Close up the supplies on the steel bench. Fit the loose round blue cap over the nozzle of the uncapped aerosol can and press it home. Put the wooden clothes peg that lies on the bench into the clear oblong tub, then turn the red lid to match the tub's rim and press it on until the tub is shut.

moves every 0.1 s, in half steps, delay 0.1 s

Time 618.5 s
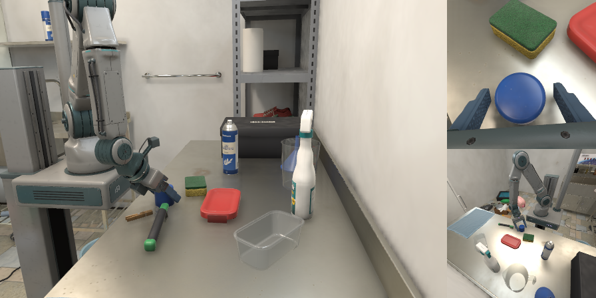C516 R460598475542574552578500437078e426468460

R500500500500500500460
R500500500500500500490
R500500500500500500490
R500500500500500500490
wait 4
R498472499
R498442499
R497418501497498503500
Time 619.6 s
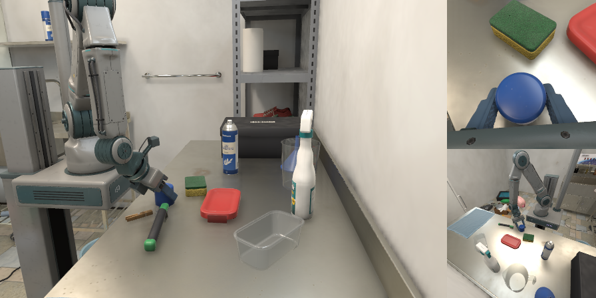C516 R460594474542574552578500437055e423464466

R501410504494496504500
R517412523497494503500
R531420543499492502500
R542426554500492500500
R546430559502492501500
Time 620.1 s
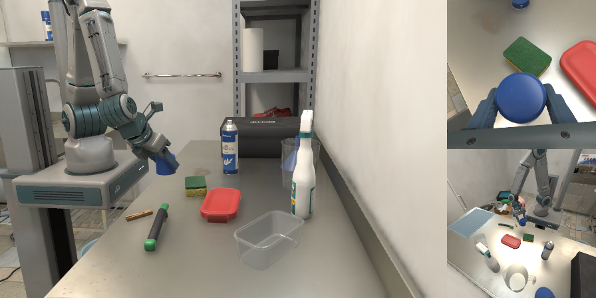C516 R464571481538577551581500441055e410452491

R548434562503492499500
R550436563503492499500
R551438565503494499500
R553442566503494499500
R554448567501492496500
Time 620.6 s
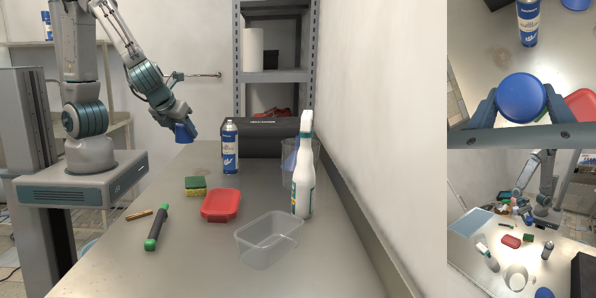C516 R477553499534576555584501446055e402450503

R556452569501492496500
R559460572503494499500
R563470574503494499500
R564486575503494499500
R566498575501494498500
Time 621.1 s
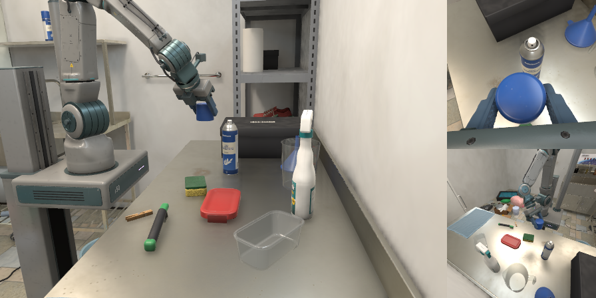C516 R493543519531575558588500452055e405450504

R563508572501496498500
R559514566501498498500
R545514551501498498500
R531510532
R515504516
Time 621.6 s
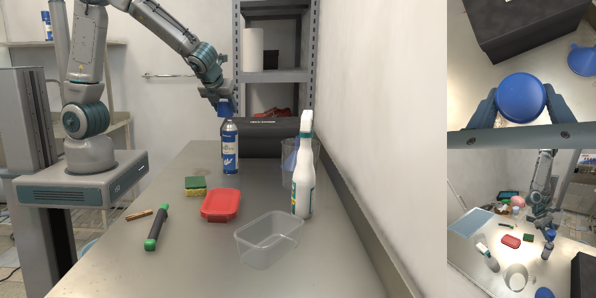C516 R508545536530574560590500456055e417452502

R505500504500500500500
hold
hold
hold
hold
R502514501
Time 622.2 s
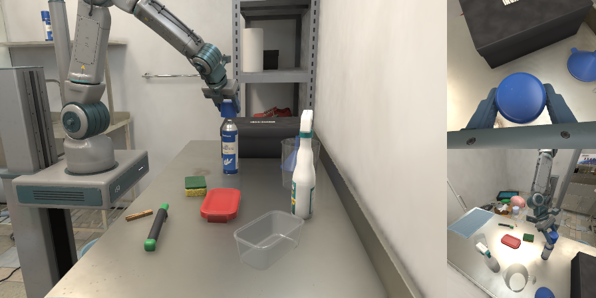C516 R509545537530574560590500455055e418452502

R505528504
R505536504
R502534501
R500532500
R500530500
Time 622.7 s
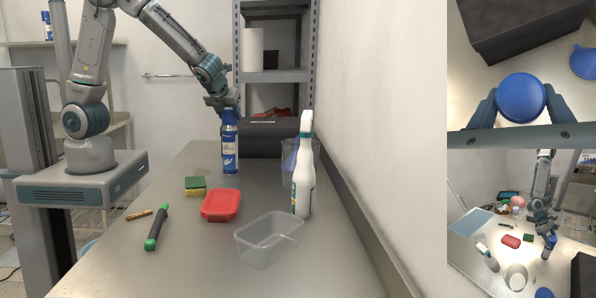C516 R510554538530574560590500455055e424454500

R499526502
R499522502
R499526502500500500500
R499532502
R499532502
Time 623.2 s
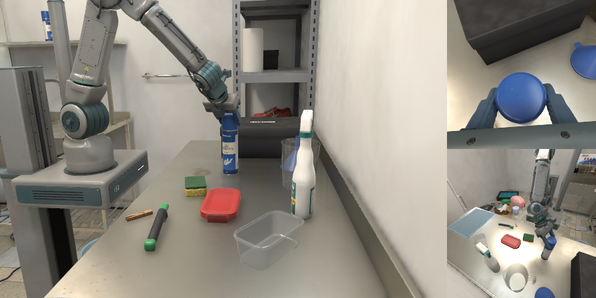C516 R510557538531573561589499455056e426455499

hold
hold
R501514503
R499506502
R500496500
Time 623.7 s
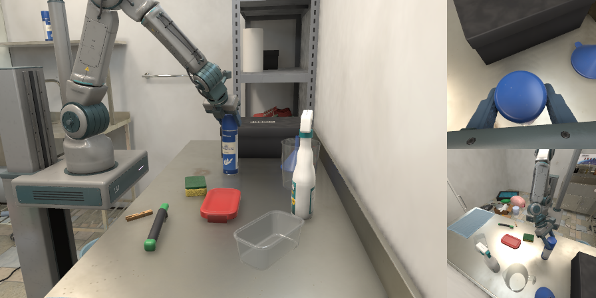C516 R510557538531573561589499455055e426455499

R500490500
R500488500
hold
hold
R500498500
hold
